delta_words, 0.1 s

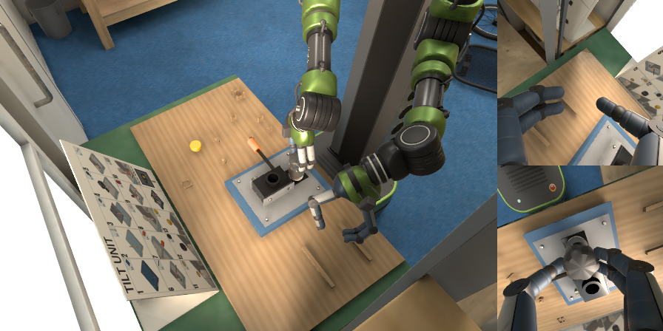R 103 767 530, 2 99 -10, 31 -10 -95, 38, tips 0 -28 144, 12 26 146, -12 27 146. L 146 683 283, -37 76 -54, -93 -24 29, 40, tips 0 29 130, 12 -28 130, -12 -28 131. Base. Camera 886, -3 83 56, 100 4 0

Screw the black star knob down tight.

R right 1 up 1 cw 33 tipright 1 close 15t500526491i500480494m500479494 L right 0 close 1t500500500i500500500m500500500 B500500500
